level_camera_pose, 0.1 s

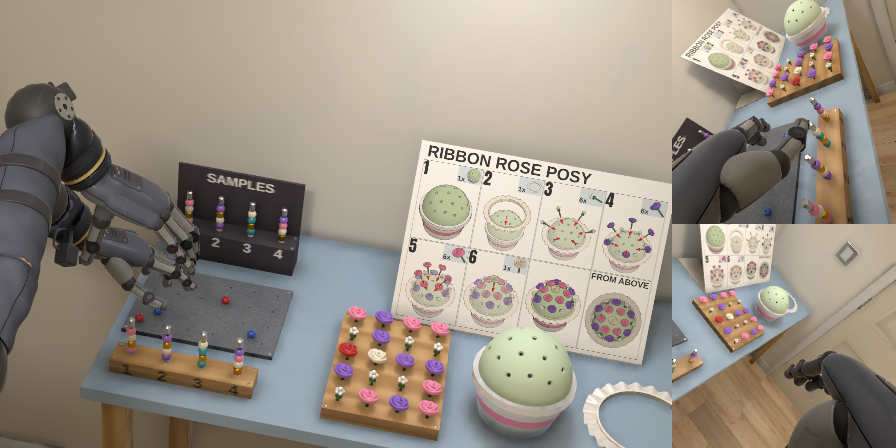R -150 800 1088, 0 100 0, 98 0 17, 96, tips 15 -12 123, 21 106 124, 4 106 125, -13 107 122, -28 104 102. L -184 1041 1300, 10 99 3, -94 11 -31, 35, tips 70 -83 87, 22 -134 105, 3 -131 119, -16 -103 121, -34 -76 105. Camera 1162, 6 56 83, 99 -11 0
R463700522500600500598500517096t500500500i500500500m500500500r500500500l500500500 L454760575510599503406511469035t500500500i500500500m500500500r500500500l500500500

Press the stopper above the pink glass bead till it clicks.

L454760575510599503406511469027t494482484i504495495m501486490r500469486l491463489
